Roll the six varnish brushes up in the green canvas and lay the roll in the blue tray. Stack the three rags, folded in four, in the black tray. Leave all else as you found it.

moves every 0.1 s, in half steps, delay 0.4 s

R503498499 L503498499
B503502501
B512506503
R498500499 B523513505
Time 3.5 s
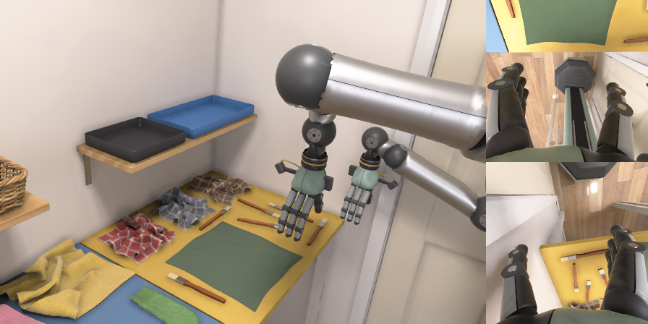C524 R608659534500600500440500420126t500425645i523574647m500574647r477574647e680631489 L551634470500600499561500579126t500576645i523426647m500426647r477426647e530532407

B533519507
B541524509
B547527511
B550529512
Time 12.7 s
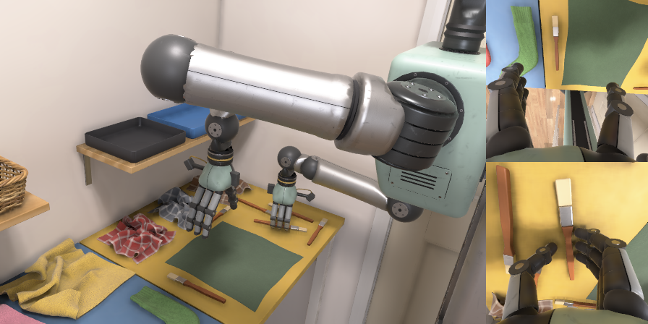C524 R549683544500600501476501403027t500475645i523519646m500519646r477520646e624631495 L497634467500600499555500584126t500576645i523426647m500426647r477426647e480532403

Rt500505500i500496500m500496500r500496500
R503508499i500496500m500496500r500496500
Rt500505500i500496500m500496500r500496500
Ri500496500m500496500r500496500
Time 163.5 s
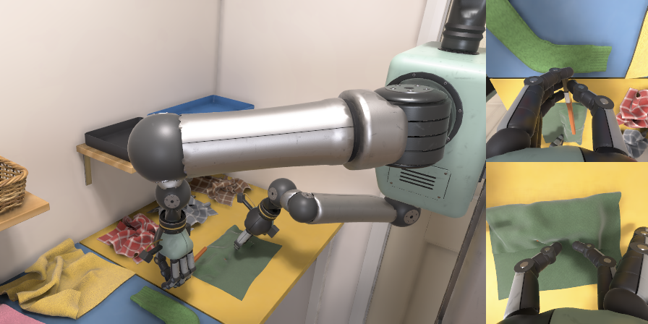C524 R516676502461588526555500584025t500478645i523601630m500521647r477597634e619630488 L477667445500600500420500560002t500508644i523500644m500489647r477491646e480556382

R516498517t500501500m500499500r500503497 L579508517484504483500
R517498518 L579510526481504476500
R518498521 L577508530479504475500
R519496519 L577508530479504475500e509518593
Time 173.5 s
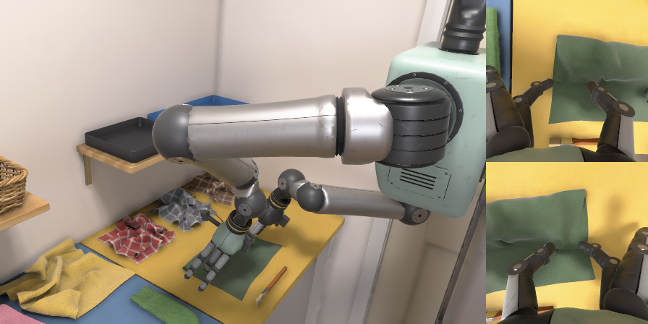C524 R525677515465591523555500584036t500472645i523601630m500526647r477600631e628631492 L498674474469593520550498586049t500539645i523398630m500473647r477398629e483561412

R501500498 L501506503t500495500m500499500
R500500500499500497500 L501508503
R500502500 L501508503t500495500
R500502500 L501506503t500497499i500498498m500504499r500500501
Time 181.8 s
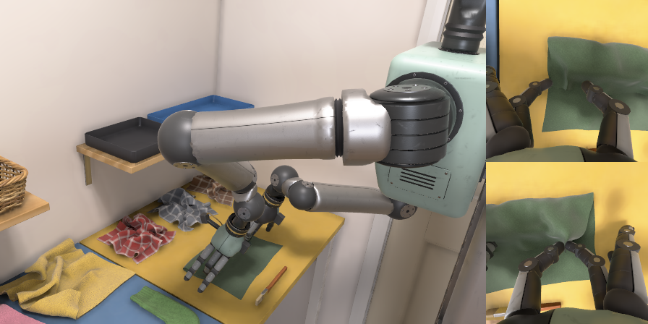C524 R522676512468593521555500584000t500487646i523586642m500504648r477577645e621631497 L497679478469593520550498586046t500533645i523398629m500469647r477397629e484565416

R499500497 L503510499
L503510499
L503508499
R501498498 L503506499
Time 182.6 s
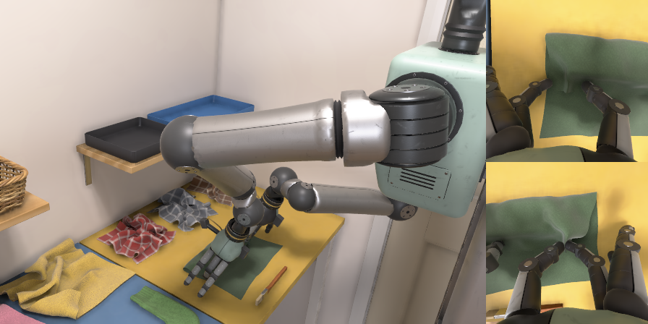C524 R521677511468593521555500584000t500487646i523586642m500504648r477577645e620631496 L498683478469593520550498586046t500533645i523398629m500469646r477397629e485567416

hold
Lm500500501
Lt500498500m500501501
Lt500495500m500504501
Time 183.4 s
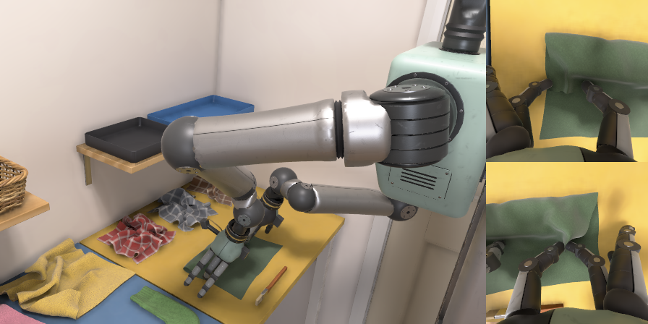C524 R521677511468593521555500584000t500488646i523586642m500504648r477577645e620631495 L497683478468593520550499586045t500532645i523398629m500469646r477397629e485567416

Lt500495500
Lt500495500
Lt500495500
Lt500495500
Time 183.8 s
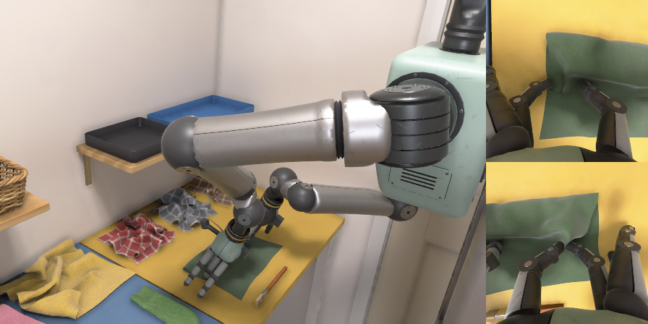C524 R521677511468593521555500584000t500488646i523586642m500504648r477577645e620631495 L497683478468593519550499586039t500527645i523398629m500470646r477397629e485567416

Lt500494500
Lm500505500
Lt500494499
Lt500494499m500505500
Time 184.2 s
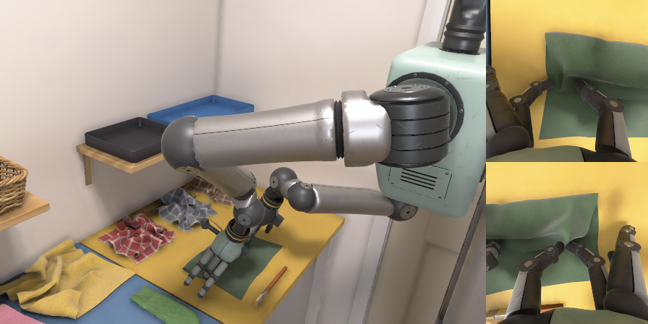C524 R521677511468593521555500584000t500487646i523586642m500504648r477577645e620631495 L497683478468593520550499586034t500522645i523398629m500471646r477397629e485567416

Lt500494499
Lt500495500m500504500
Lt500495500m500504500
Lt500495500m500504500
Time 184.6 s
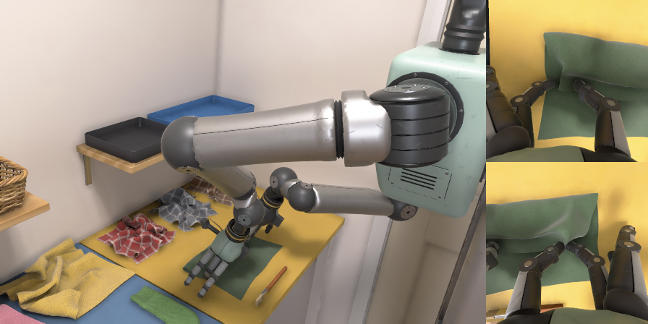C524 R521677511468593521555500584000t500487646i523586642m500504648r477577645e620631496 L498683478468593520550498586028t500519645i523398629m500473646r477397629e485567416

Lt500494500m500504501
Lm500504500
Lt500494499m500505500
Lt500493499m500505500
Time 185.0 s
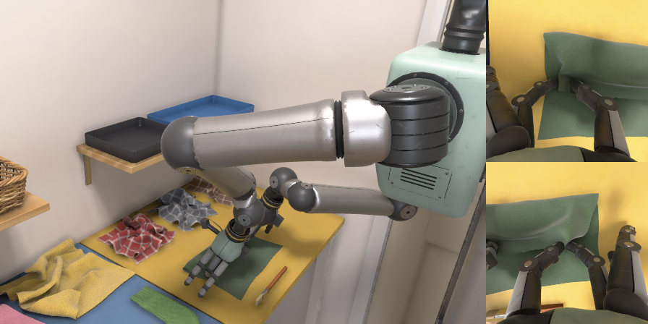C524 R521677511468593521555500584000t500487646i523586642m500504648r477577645e620631495 L498683478469593521550498586021t500515645i523398629m500476646r477397629e485567416

Lt500493499m500505500
L498504492t500493499m500505500
Lt500492499m500505500
Rm500483491 Lt500497499m500505500
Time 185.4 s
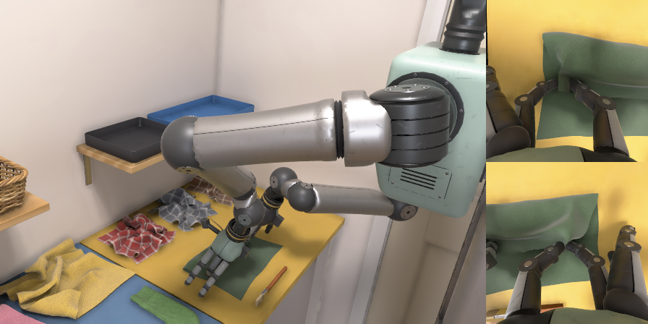C524 R521677511468593521555500584000t500487646i523586642m500504648r477577645e620631495 L498683479469593521550497586014t500513646i523398629m500481647r477397629e485567416

Rt500512495m500481490 Lm500505500
Rt500514494m500479489 Lm500505500
Rt500515493m500477487 Lm500505500
Rt500517492m500475485 Lm500505500
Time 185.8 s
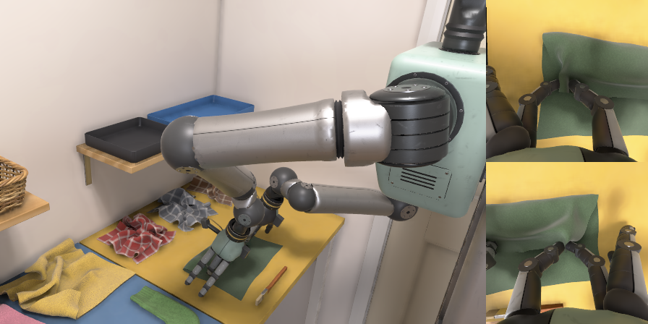C524 R521677511468593521555500584000t500487646i523586642m500504648r477577645e620631495 L498682479469593521550497586007t500511647i523398629m500487647r477397629e485567416

Rt500518491m500473483 Lm500506500
Lm500506500
Lm500506500
Lt500491497m500508496r500501501
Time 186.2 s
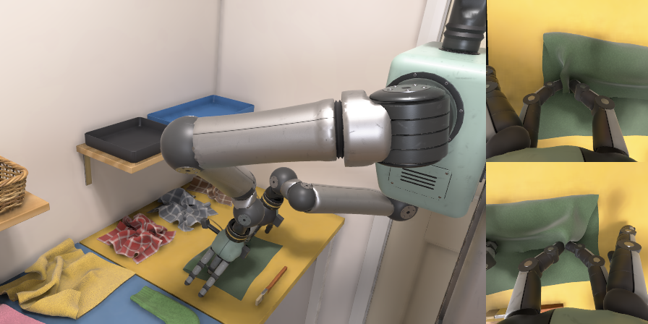C524 R521677511468593521555500584000t500488646i523586642m500504648r477577645e620631495 L498682479469593521550497586003t500512646i523398629m500492647r477397629e485567416

Rt500514494m500479489 Lt500481491i500504504m500523486r500505504
Rt500510496m500485493 Lt500472485i500506505m500534476r500506505
Lt500469483i500506505m500537473r500506505
Li500506505r500506505
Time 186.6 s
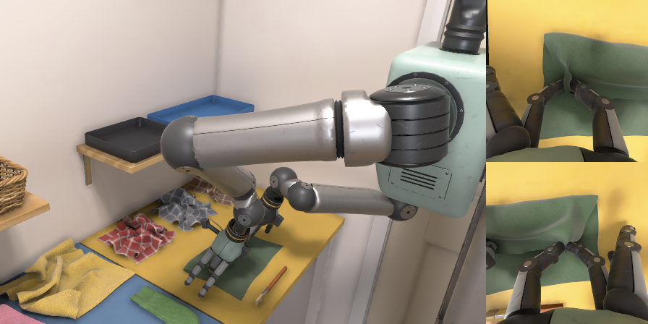C524 R521677511468593521555500584000t500487645i523586642m500503648r477577645e620631495 L498682478469593521550497586000t500513647i523398629m500495648r477397629e485567416

Li500506505r500506505
Rt500511496m500484492 Li500507505r500507505
Rt500512495m500481490 Li500507505r500507504
Rt500514494m500479488 Li500504503r500505503
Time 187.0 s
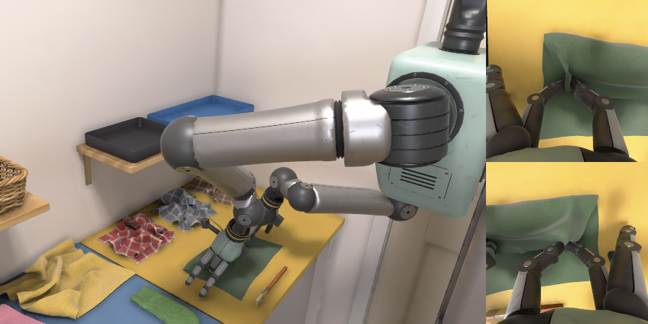C524 R521677511468593521555500584000t500487646i523586642m500504648r477577645e620631495 L498682479469593521550497586000t500512646i523403634m500496647r477403634e485567416

Rt500516493m500477487 Li500504503r500506504
Rt500517492m500475485 Li500502501r500507504
Rt500519491m500473483 L498506495499500502500i500501500
Lr500505503
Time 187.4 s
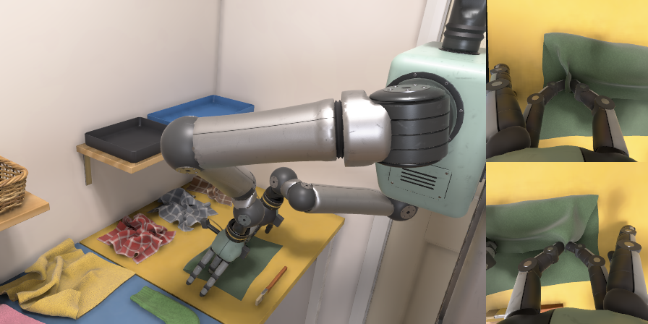C524 R521677511468593521555500584000t500487646i523587642m500504648r477577645e620631495 L498682479469593521550497586000t500512646i523410639m500496647r477410639e485567416

Lr500506503
Lr500507504
Lr500506503
Lr500506504
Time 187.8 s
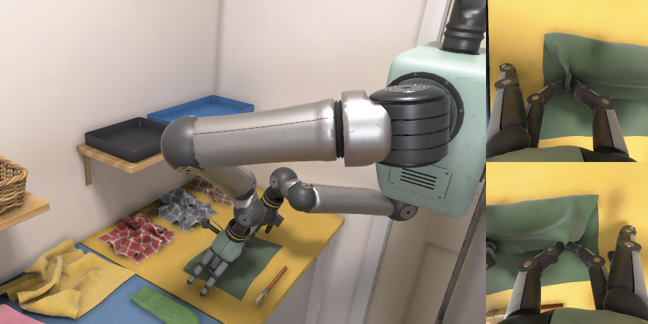C524 R521677511468593521555500584000t500487645i523587642m500504648r477577645e620631495 L498682479468593521550498586000t500512646i523416643m500496647r477412640e485567416

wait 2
Lr500503502
Lr500502501
Rm500473484 Lr500501501
hold
Lr500502501
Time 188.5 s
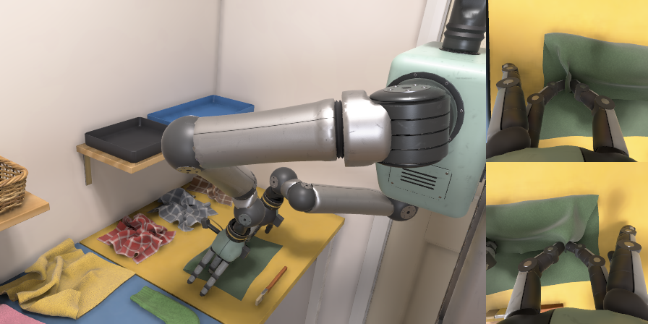C524 R521677511468593521555500584000t500487645i523587642m500503648r477577645e620631495 L498682479468593520550498586000t500512646i523417644m500496647r477413641e485567417

Lr500499499
hold
Lr500502501
Re501500516 Lr500504502
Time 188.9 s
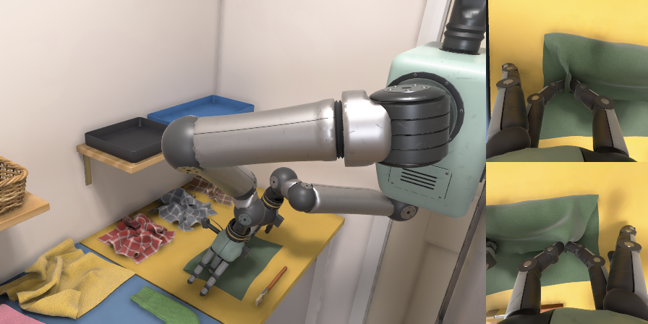C524 R521677511468592521555500584000t500487646i523587642m500503648r477577645e620631495 L498682479468593520550498586000t500512646i523417644m500496647r477412641e485567417

Re507498533
Re512498541 Lr500505503
Re515496535 Lr500506503
R502498501500500500500e515496531
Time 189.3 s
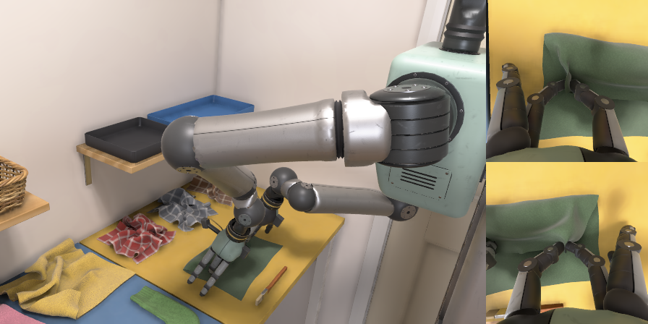C524 R521677511468593521555500584000t500487645i523587642m500503648r477577645e621631497 L498682479468593521551498586000t500512646i523417644m500496647r477412640e485567416

Re514496525
Re513498523 L498504495r500507504
R502496501 L498500495
R503494504 L498494495
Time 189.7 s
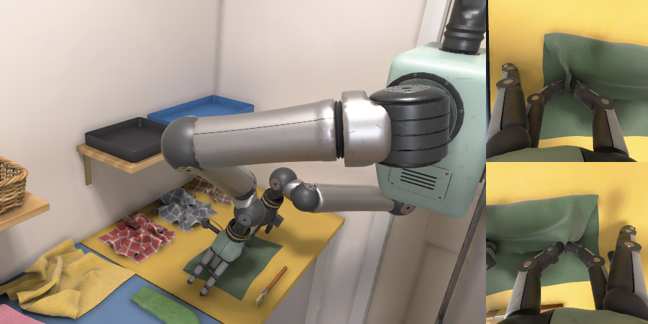C524 R521677511468593521555500584000t500487646i523587642m500503648r477577645e624630505 L498682479468593521551498586000t500512646i523417644m500496647r477413641e485567416

R503490504 L498482495
R504488505 L500472496
R503486506 L500468496
R502486508 L497466496r500501500
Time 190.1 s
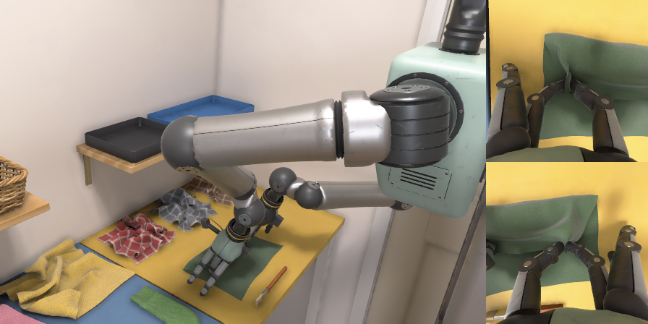C524 R521677511468593521554500584000t500487646i523587642m500503648r477577645e625630509 L498682478468593520551498586000t500512646i523417644m500496647r477415642e485567416

R501482512 L492466498
R496478516 L489468499r500501500
R492474519 L487470500r500502501
R490472519 L484472501
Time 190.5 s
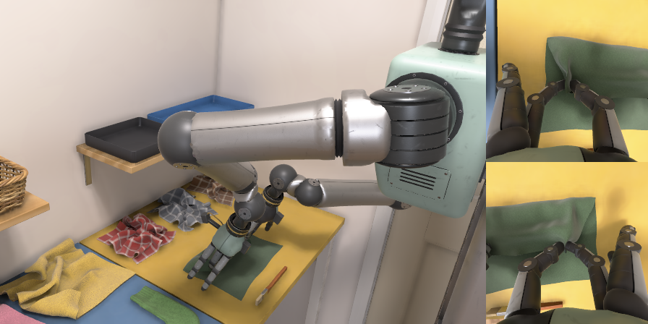C524 R521675512468593520554500584000t500487646i523587642m500503648r477577645e625629509 L498677478469593521550498586000t500512646i523417644m500496647r477419644e484564415

R491472520 L482472500
R491472520 L480472499497500501500
R489476521501502498500 L478476499
R483482523499502497500 L474482502496500500500
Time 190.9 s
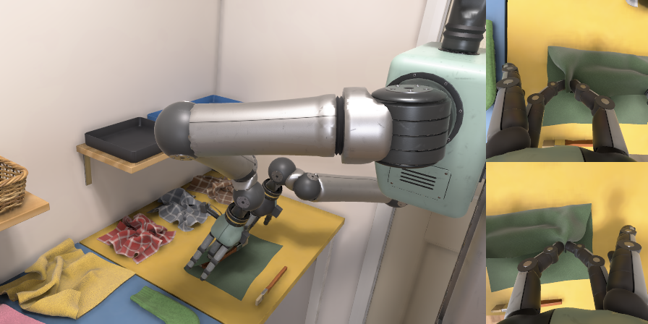C524 R519670514468593520554501584000t500486646i523587642m500503648r477577645e622629512 L496670480469593521550497586000t500512646i523417644m500496647r477421645e483559414

R480486525 L470486505
R478488525498500495500 L469488506495500497500
R477490526 L468488508495500497500
R477490526500502496500 L468490505495500497500
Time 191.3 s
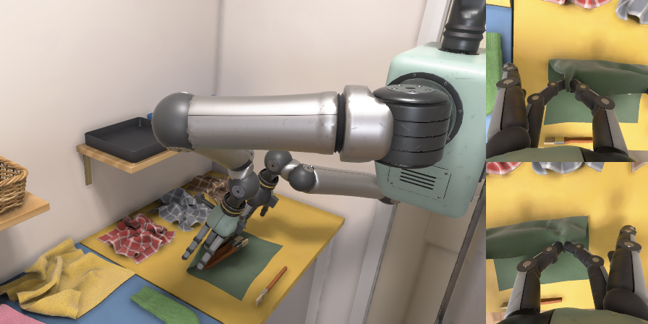C524 R516664518469593520554501584000t500485646i523587642m500501647r477577645e618628513 L493664482469593521551497586000t500513646i523417644m500496647r477422645e482555414

R477490526498502495500 L468490505
R477490526 L467490507496498500500
R480494525499502497500 L469494506494500499500
R479498527500502496500 L469500506495500497500
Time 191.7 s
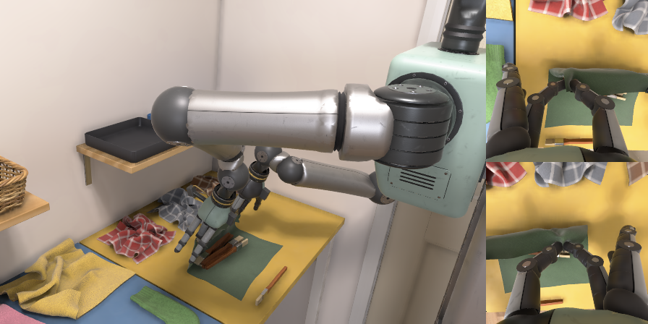C524 R510662522471594518554501584000t500484646i523587642m500500647r477577645e610627511 L487662485472594520551497586000t500513646i523417644m500496647r477422645e482553414

R478506525 L468506505e504498514
R478510525499500497500 L467510507496500500500
R478512525 L467512507496500500500
R480512525501502498500 L468512505
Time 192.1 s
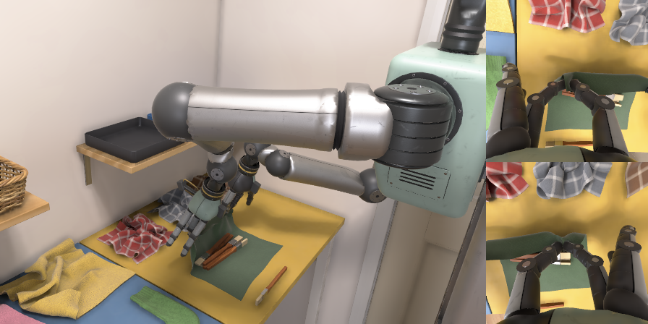C524 R504661526473595516554501584000t500484646i523587642m500500647r477577645e603625509 L481661489475595518551497586000t500513646i523417644m500496647r477422645e482552416

R481514524501502498500 L468514505496498500500
R481514524501502498500 L470516505
R483520523501502498500e478492499 L471520503497500501500
R486524518 L475522500
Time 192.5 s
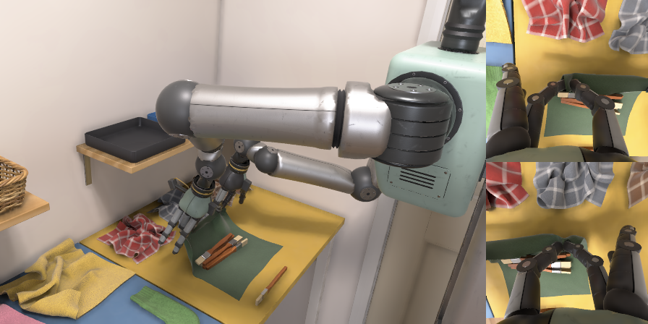C524 R498663529475596515554501584000t500484646i523587642m500500647r477577645e596623506 L475663493476596517551497586000t500513646i523417644m500496647r477422645e483553419

R491528518 L480528499
R492528519 L480528499
R492530516 L479528498
R492528516 L481528497
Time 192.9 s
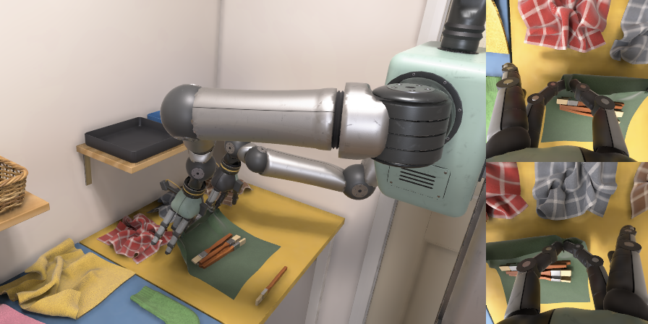C524 R492667533477596514554501584000t500484646i523587642m500500647r477577645e592621504 L470667496478596517551497586000t500513646i523417644m500496647r477422645e485556423

R494522515 L482524495
R498514512 L486516493
R502508508 L491508491
hold
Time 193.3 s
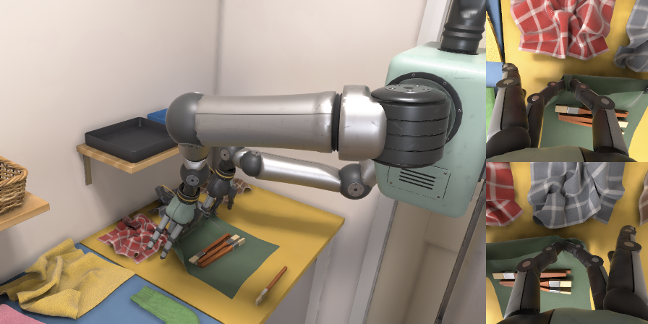C524 R489673535476596514554501584000t500484646i523587642m500500647r477577645e588620503 L467673498478596516551497586000t500513646i523417644m500496647r477422645e487560426

R507500508
hold
hold
R505500507 L496500491
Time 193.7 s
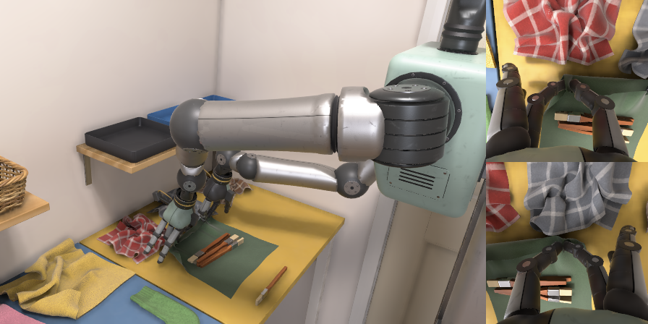C524 R488676536476596514554501584000t500484646i523587642m500500647r477577645e587619502 L465676499478596516551497586000t500512646i523417644m500496647r477422645e488562427

R504502505 L497502494
R502506501 L500504496
R500510500 L503508499
R500512500 L500512500
R500514500 L498514499
R499512502 L499512497
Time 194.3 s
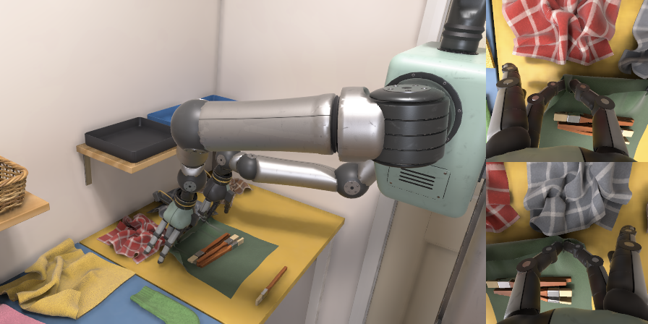C524 R487677536476596515554501584000t500484646i523587642m500500647r477577645e587619502 L466677500477596516551497586000t500512646i523417644m500496647r477422645e488563428

R501508503 L499506497
R502502501 L499502497
hold
hold
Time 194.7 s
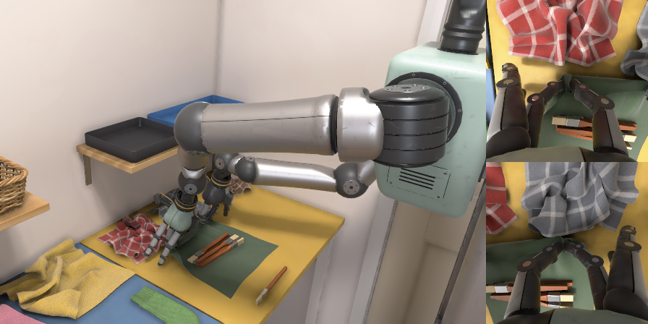C524 R487680535477596515555500584000t500485646i523587642m500501647r477577645e586619501 L466680500477596516551498586000t500512646i523417644m500496647r477422645e489565430

hold
Rt500520491i500503498m500477485r500501500
Rt500513494i500504497m500488491r500508497
Rt500500498i500510492m500508498r500517491
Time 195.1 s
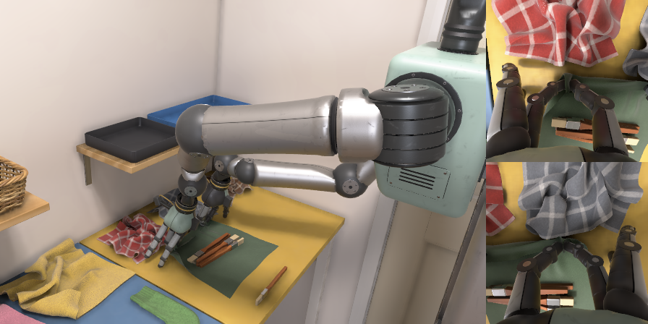C524 R487681535477596515555500584000t500485646i523587642m500501647r477578645e586619501 L466681500477596516550498586000t500512646i523417644m500496647r477422645e490565430

Rt500492499i500516488m500520500r500521486
Rt500490499i500516488m500521500
Rt500490500r500511491 Lt500473485m500534477r500501500
Rt500495500i500506495m500507500 Lt500479490i500496497m500526485r500502501
Lt500484493m500519490r500502501
Li500495497r500501500
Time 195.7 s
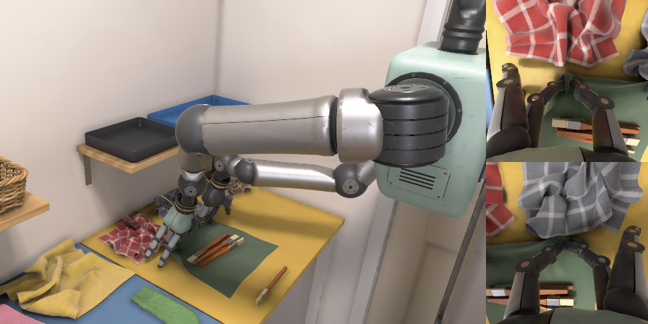C524 R487681536477596515555500584017t500481645i523597634m500515646r477597634e586619501 L465681500477596515550498586000t500512646i523417644m500495647r477422645e490565430

hold
Lr500499499
hold
hold
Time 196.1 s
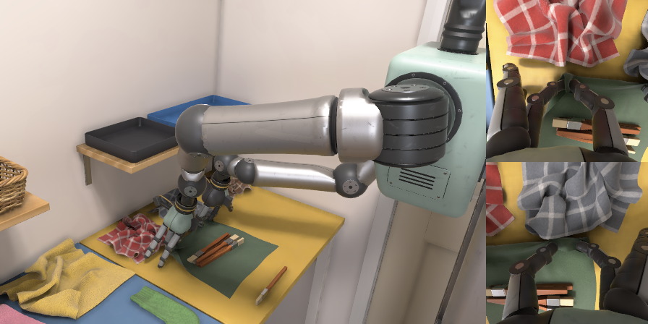C524 R487681536477596515555500584029t500476645i523603629m500522646r477602629e586619501 L465681500477596515550498586000t500512646i523417644m500495647r477424646e490565430

Lr500499500
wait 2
R503494499
R503488499
R505480498
R506472497
R507470495500498500500
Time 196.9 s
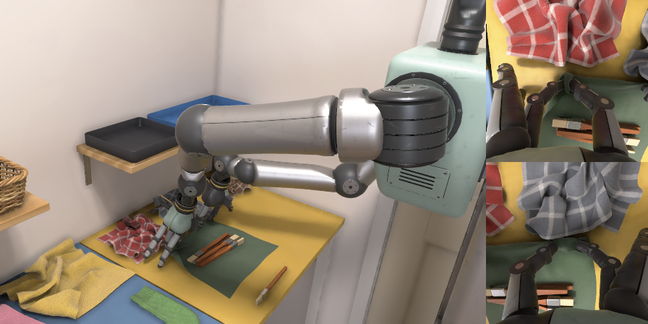C524 R487681536477596515555500584029t500476645i523603629m500522646r477602629e586619501 L465681500477596515550498586000t500512646i523413642m500495647r477423645e490565430

R513470493501494498500
R523474487502488496500
R534478479503482495500
R545482472504474493500
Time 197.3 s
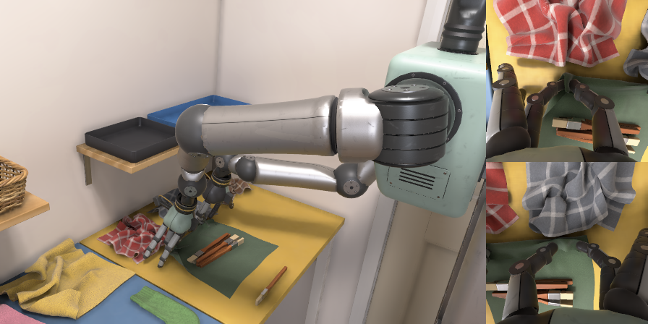C524 R487677535476596515555500584029t500476645i523603629m500522646r477602629e587619502 L465681500477596515550498586000t500512646i523413642m500495647r477423645e490565430

R549486467506468494500
R552488466506466494500
R552490466504466493500
R549490467504468493500
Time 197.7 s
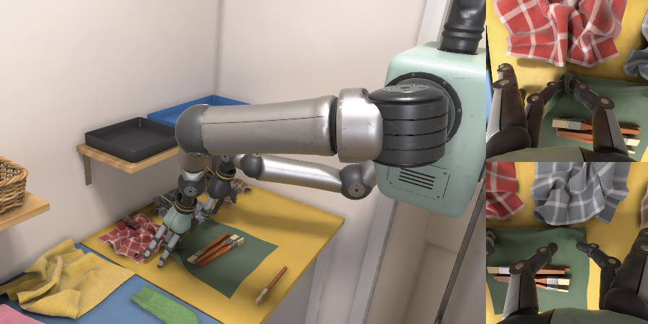C524 R493671532478596515545497589029t500476645i523603629m500522646r477602629e594623504 L465681500477596515550498586000t500512646i523413642m500495647r477423645e490565430

R550490465506468492500
R551488464506466492500
R552488466505466491500
R552490466504466493500
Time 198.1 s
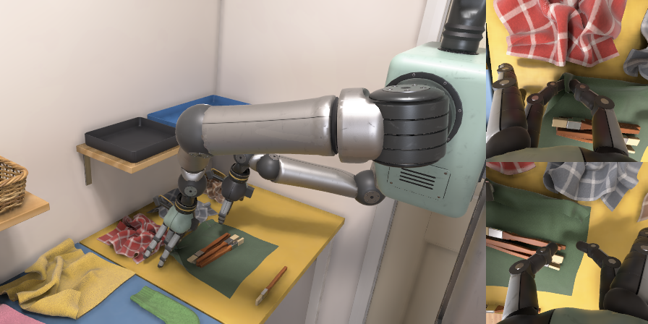C524 R504669524479597513521492597029t500476645i523603629m500522646r477602629e605627505 L465681500477596515550498586000t500512646i523413642m500495647r477423645e490565430

R547492462504468493500
R542496454504468493500
R534498448502466492500
R531504442502466492500
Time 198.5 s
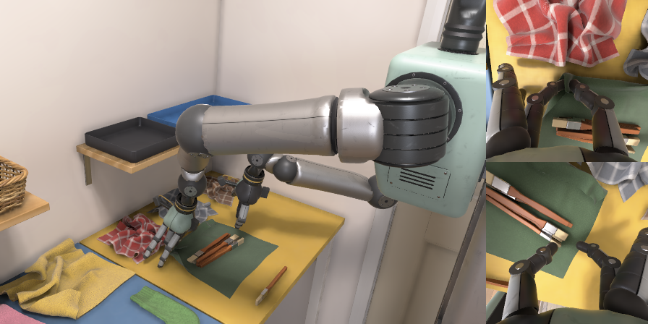C524 R515666517481597512495487599029t500476645i523603629m500522646r477602629e615629506 L465681500477596515550498586000t500512646i523413642m500495647r477423645e490565430

R526508434502466492500
R524510433500466491500
R523508435500468491500
R524508433501468494500
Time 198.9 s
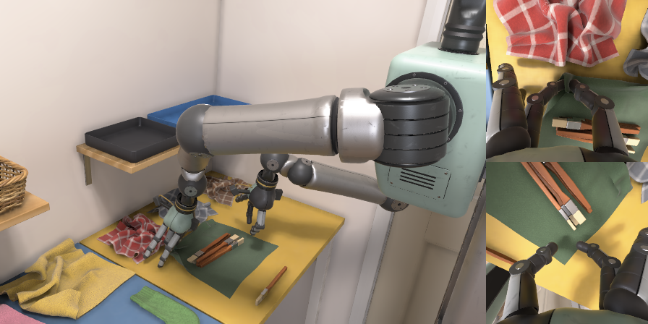C524 R524666506483598510469485594029t500476645i523603629m500522646r477602629e621630505 L465681500477596515550498586000t500512646i523413642m500495647r477423645e490565430

R526508434501466494500
R526508434499466493500
R523508435499468493500
R521510439501470494500
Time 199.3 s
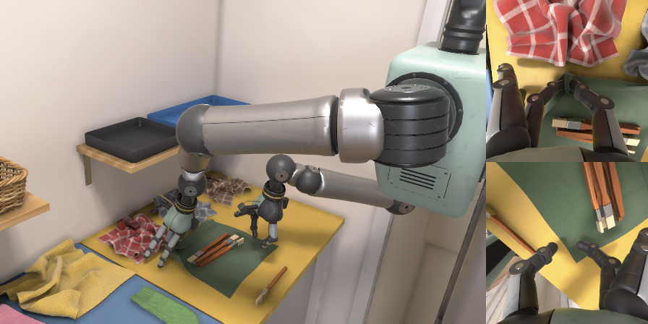C524 R529668492487599508445486583029t500476645i523603629m500522646r477602629e624630503 L465681500477596515550498586000t500512646i523413642m500495647r477423645e490565430

R521514443501472494500
R515520458501478494500
R509524475500486496500
R506520489
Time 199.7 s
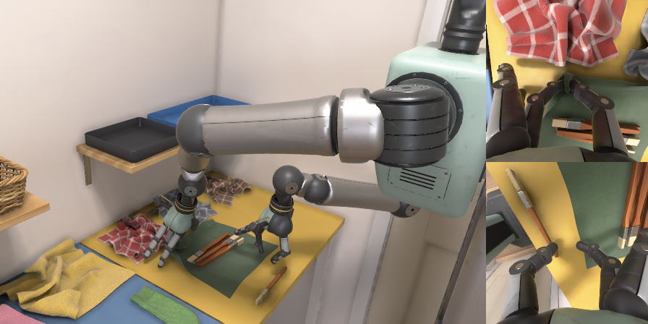C524 R534670477490599505426489566029t500476645i523603629m500522646r477602629e625631500 L465681500477596515550498586000t500512646i523413642m500495647r477423645e490565430

R505514496
R503508499
hold
hold
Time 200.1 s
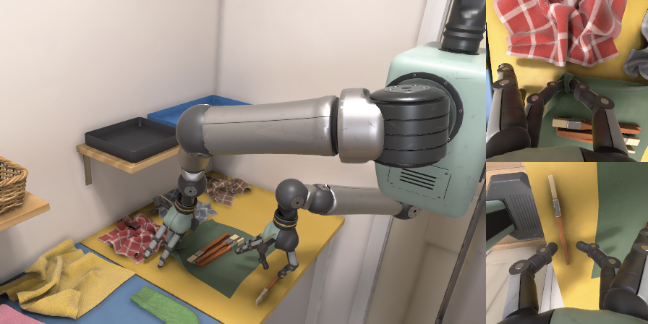C524 R537675470493600505417491555029t500476645i523603629m500522646r477602629e625631498 L465681500477596515550498586000t500512646i523413642m500495647r477423645e490565430

hold
hold
R501504498500498500500
R500510496500494500500
R501516494498494499500
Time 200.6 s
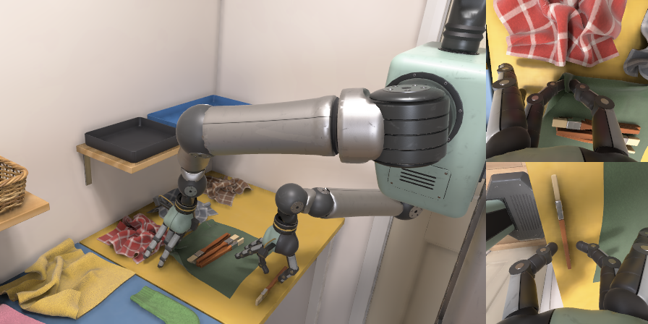C524 R537676469493600505417492555029t500476645i523603629m500522646r477602629e625631498 L465681500477596515550498586000t500512646i523413642m500495647r477423645e490565430

R502518492498494499500
R501518494500494500500
R501516498
R502512501
R502506501
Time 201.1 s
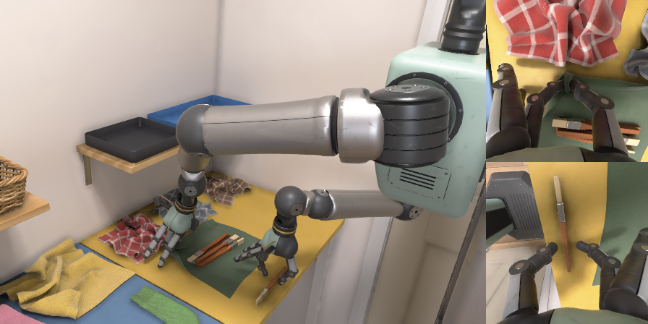C524 R537679468494600504415493552029t500476645i523603629m500522646r477602629e625631496 L465681500477596515550498586000t500512646i523413642m500495647r477423645e490565430

hold
hold
hold
Rt500504500m500496500
